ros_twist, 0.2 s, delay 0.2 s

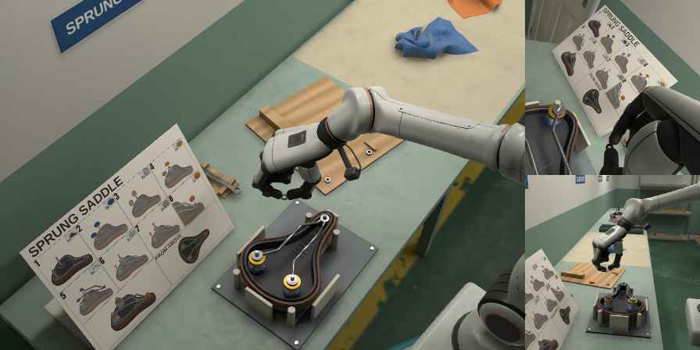R 556 125 171, 3 4 -100, 78 62 4, 0, tips 25 51 154, 26 80 157, 9 62 95, -14 59 85, -31 57 77. Base. Camera 9 748 1256, 44 -45 -77, -72 -70 -1

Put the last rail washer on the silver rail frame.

twist: {linear: {x: -0.036, y: 0.101, z: -0.004}, angular: {x: 0.00, y: 0.01, z: -0.60}}
gripper: {position: 0.000}
thumb: {thumb_x: 0.000, thumb_y: 0.000, thumb_z: 0.000}
index: {index_x: 0.000, index_y: 0.000, index_z: 0.000}
middle: {middle_x: 0.000, middle_y: 0.000, middle_z: -0.005}
ring: {ring_x: 0.000, ring_y: 0.000, ring_z: 0.000}
little: {little_x: 0.003, little_y: 0.002, little_z: -0.006}
cmd_vel: {linear: {x: 0.000, y: 0.000}, angular: {z: 0.00}}
